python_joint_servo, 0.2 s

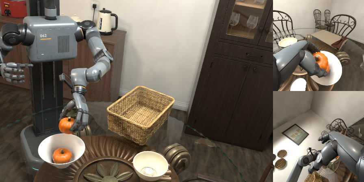R joints -20 31 18 130 -83 24 -144, 477 -239 312, 50 86 11, 85 -51 12, 96, tips 17 -13 122, 29 106 124, 6 107 125, -18 107 121. L joints 71 12 -35 50 -144 54 -109, 751 -141 173, 17 -60 -78, -96 -28 1, 69, tips 17 -2 124, 27 -86 125, 6 -90 125, -16 -84 121. Torso joints 555. Camera 1630 -447 866, -71 51 -48, 52 84 12
right.servo_j([-0.356, 0.539, 0.318, 2.269, -1.455, 0.415, -2.505])
right.gripper.move(0.096)
right.move_thumb(0.017, -0.013, 0.122)
right.move_index(0.029, 0.106, 0.124)
right.move_middle(0.006, 0.107, 0.125)
right.move_ring(-0.018, 0.107, 0.121)
left.servo_j([1.238, 0.205, -0.618, 0.872, -2.517, 0.937, -1.908])
left.gripper.move(0.069)
left.move_thumb(0.017, -0.002, 0.124)
left.move_index(0.027, -0.086, 0.125)
left.move_middle(0.006, -0.090, 0.125)
left.move_ring(-0.016, -0.084, 0.121)
torso.move(0.555)

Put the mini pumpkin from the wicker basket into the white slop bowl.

right.servo_j([-0.356, 0.541, 0.317, 2.270, -1.458, 0.414, -2.502])
left.servo_j([1.284, 0.165, -0.718, 0.749, -2.462, 0.827, -1.880])
left.gripper.move(0.055)
left.move_thumb(0.018, -0.021, 0.124)
left.move_index(0.026, -0.074, 0.124)
left.move_middle(0.006, -0.086, 0.124)
left.move_ring(-0.016, -0.080, 0.121)
